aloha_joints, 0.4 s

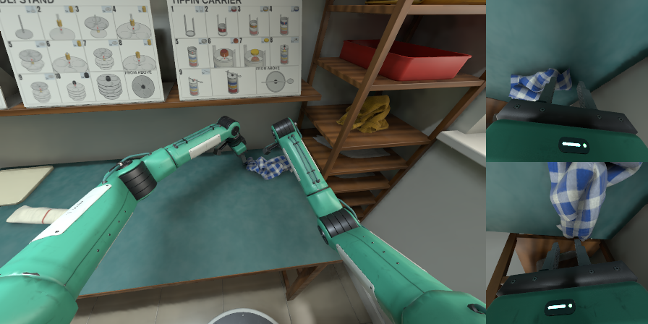R joints 49 6 -25 74 -1 -108 75, 752 -223 867, 26 -35 -90, 87 50 5, 31. L joints 72 11 -73 58 67 -73 -13, 779 10 850, 23 -23 -94, 84 54 8, 43. Torso joints 601. Base. Head 0 42. Camera 140 0 1399, 74 0 -67, 0 -100 0
[1.258, 0.184, -1.267, 1.017, 1.176, -1.271, -0.233, 0.39, 0.848, 0.107, -0.433, 1.287, -0.026, -1.890, 1.310, 0.28, 0.601, 0.000, 0.000, 0.000, 0.000, 0.733]

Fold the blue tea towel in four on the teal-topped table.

[1.238, 0.134, -1.269, 0.918, 1.166, -1.228, -0.279, 0.39, 0.839, 0.134, -0.425, 1.253, 0.034, -1.818, 1.200, 0.31, 0.601, 0.000, 0.000, 0.000, 0.000, 0.733]
